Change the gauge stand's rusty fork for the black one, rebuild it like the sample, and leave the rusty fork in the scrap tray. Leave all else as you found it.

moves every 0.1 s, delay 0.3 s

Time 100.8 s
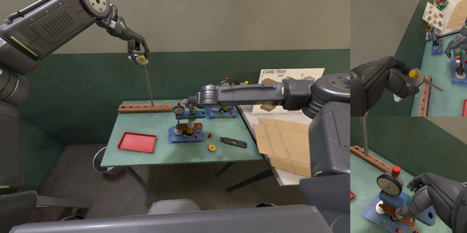C550 R517612352476597496497504600051t513507604i517571605m503571605r490572602l477572592e595547301 L465554372500600499432500427035t515485604i521438605m506438605r492464547l482465543e409531296 E497550

Rt500504500i500495500m500495500r500495500l500496500
Rt500504500i500495500m500495500r500495500l500495500 Lt502462485
Rt500499500i500495500m500499500r500495500l500495500
Rt500506499i500497499m500498499r500499500l500494500
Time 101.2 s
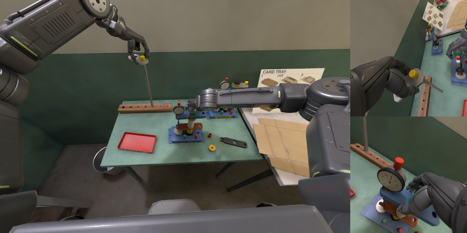C550 R517616352476597495495504600041t513512605i517565605m503565605r490565602l477568592e595549301 L465554372500600499432500427035t515485604i521438605m506438605r492464547l482465543e409531296 E497550

Rt501520496i500492498m500495498r500498500
Rt503532492i500487497m500492498r500496499
Rt503533490i500484496m500492498
Rt502533489i500482495m500490497r500495499
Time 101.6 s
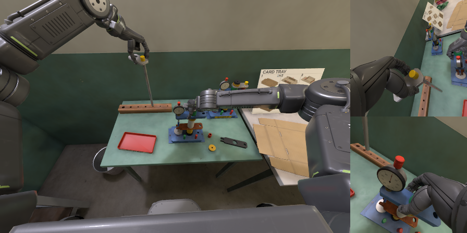C550 R517617352476597495495504600038t513512604i517562605m503563605r490563602l476562592e595549301 L465554372500600499432500427035t514485604i521438605m506438605r492464547l482465543e409531296 E497550

Rl501497500
hold
hold
hold
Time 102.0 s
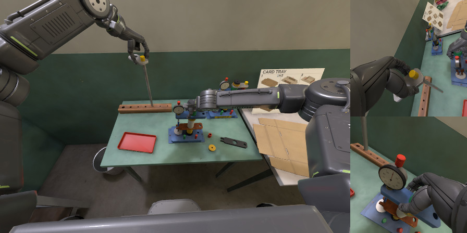C550 R517617352476597495495504600035t514515604i518562605m503563605r489562602l476561592e595549301 L465554372500600499432500427035t514485604i521438605m506438605r492464547l482465543e409531296 E497550

Lt501462485m499519493
hold
hold
hold
